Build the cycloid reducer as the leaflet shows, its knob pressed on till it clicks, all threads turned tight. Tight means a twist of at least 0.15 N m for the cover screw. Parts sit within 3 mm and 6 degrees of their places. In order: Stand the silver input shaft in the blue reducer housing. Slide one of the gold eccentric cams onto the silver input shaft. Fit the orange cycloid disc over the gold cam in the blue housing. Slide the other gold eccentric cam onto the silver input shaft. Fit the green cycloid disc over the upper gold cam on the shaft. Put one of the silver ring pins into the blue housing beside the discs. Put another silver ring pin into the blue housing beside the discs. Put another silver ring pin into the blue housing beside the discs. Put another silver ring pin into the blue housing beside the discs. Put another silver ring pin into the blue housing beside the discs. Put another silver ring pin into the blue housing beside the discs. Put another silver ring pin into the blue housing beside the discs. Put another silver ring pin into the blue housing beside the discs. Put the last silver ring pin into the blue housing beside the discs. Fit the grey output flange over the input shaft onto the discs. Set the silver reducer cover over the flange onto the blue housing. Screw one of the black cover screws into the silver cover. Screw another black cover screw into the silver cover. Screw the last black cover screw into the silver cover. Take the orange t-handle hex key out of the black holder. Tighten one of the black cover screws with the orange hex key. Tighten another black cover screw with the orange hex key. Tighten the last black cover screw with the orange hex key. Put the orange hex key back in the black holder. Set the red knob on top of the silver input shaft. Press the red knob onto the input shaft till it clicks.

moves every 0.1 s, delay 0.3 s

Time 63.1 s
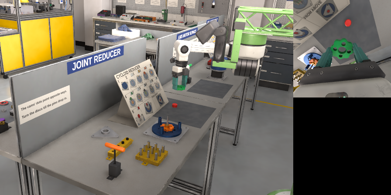C521 R554640654500600501571500570065e634586677

R489503443499473499500
R487504444500472499500
R484506445500470500500
R482508446499470500500
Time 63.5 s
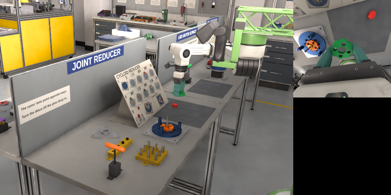C521 R551641630500600500540500592065e620586678

R481509449499469500500e441509481
R481509454499468500500
R483510462500467500500
R486511469500468501500
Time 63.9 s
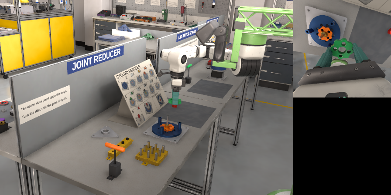C521 R544643607501600501498499600065e595587675

R490511479499470501500
R493509487499474500500
R497508494500483500500
R499508498500491500500
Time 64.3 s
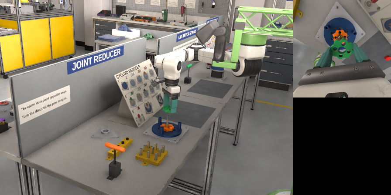C521 R537648592500600501453499588065e575590666

R500505500
hold
hold
R500506500
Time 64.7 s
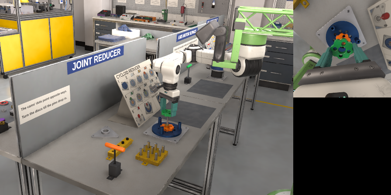C521 R536652590500600500435500576065e572591664

R500514500
R500523500
R500528500
R500526500
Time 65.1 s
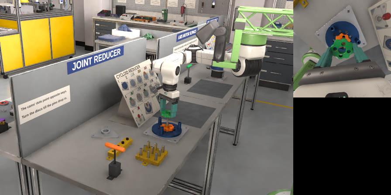C521 R535654590500600500435500576065e572592664

R500520501
R500514501e503512499
R501510500
R501508499
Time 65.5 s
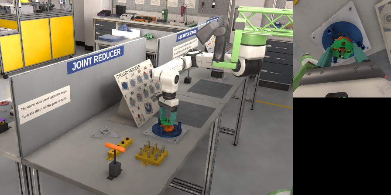C521 R535664590500600500435500576065e572598663

R500507499
R500505500
hold
hold
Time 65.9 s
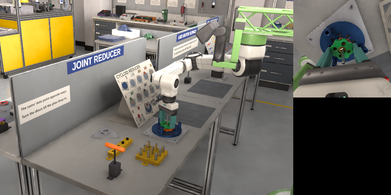C521 R535669590500600500435500576065e573601663

R500500500500500500510
R500500500500500500508
hold
hold
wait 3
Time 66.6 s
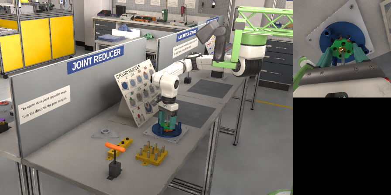C521 R535669590500600500435500576065e573602663

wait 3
R500491500
R500481500
R500467500
R501457500
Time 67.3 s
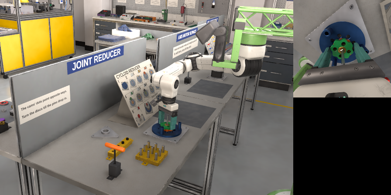C521 R535669590500600500435500576073e573602663

R501454500
R499458498500500500460
R495468488500501500460
R490480477500503500460
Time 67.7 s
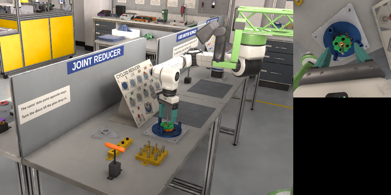C521 R535657590500600500435500576073e572595664

R484492464500504499460
R480499456500503500462
R479505452500503500500e458506458
R479508452500503500500
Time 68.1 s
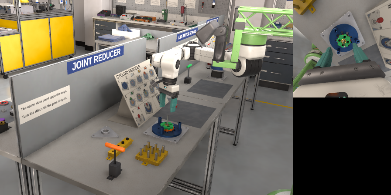C521 R533643586500600500436500577060e567587661

R479511452500503500500
R479513453
R480517455500502501500
R481519458500503501500
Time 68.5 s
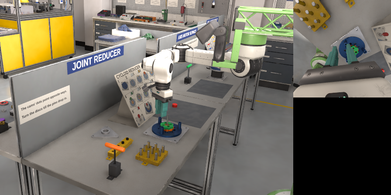C521 R524645567501600500440500580024e549588645

R485521466500503501500
R490522477499503500500
R495520490
R498514497
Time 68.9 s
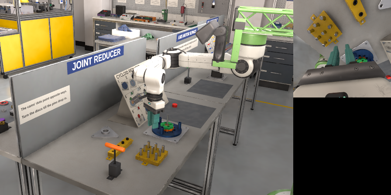C521 R515651548500600501443500582022e538591627

R500507500
hold
hold
hold
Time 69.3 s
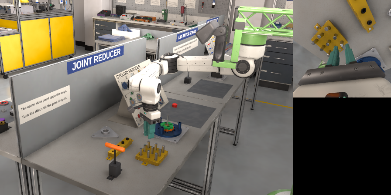C521 R512659542501600500445500583022e535595621

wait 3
R501504500
R501509500
R501513500
R500514500
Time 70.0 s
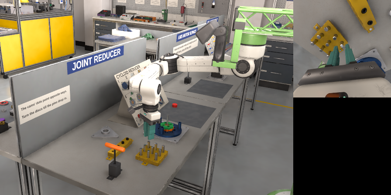C521 R512660542500600500445500583022e536596621

R500512500
R500508500
R500504500
hold
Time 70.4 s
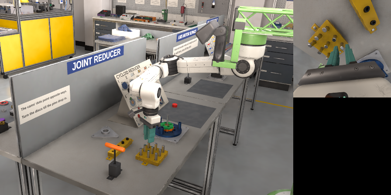C521 R513665542500600500445500583022e536598621

hold
R501499500500500500478
hold
R500500500
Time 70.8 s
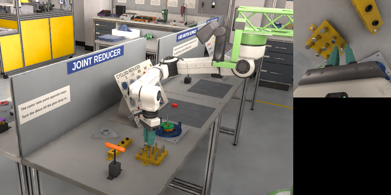C521 R513667542500600500445500583022e536600621

hold
hold
hold
hold
hold
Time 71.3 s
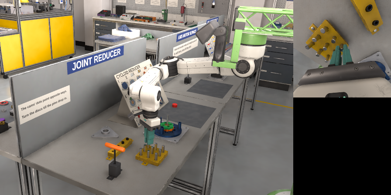C521 R513667542500600500445500583010e536599621

R500493500
R501484500e499495500
R502474502
R504470507
R512472519
R521477531
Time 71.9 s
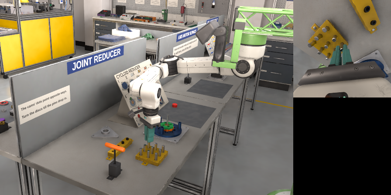C521 R513663542500600500445500583010e536598621

R527484539
R528488541
R529493543
R529495543e531499540
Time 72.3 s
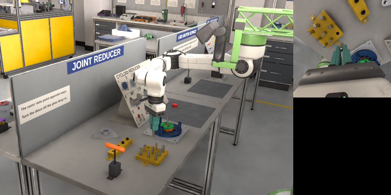C521 R519652551500600500445500583010e539593629

R530499543e535503539
R528502541
R524508535
R518512527
